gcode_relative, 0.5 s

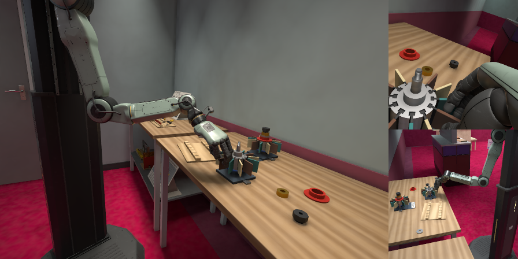R 545 357 86, 19 29 -94, 95 -28 10, 14, tips 19 40 149, 31 73 150, 8 73 150, -13 50 72. Base. Camera 923 -235 372, -66 71 -24, 73 69 6

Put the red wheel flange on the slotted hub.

G91 G1 X-8.2 Y-12.4 Z64.0
M100 (middle) 0.0 -1.4 -1.1
M100 (ring) 0.0 -1.5 5.6
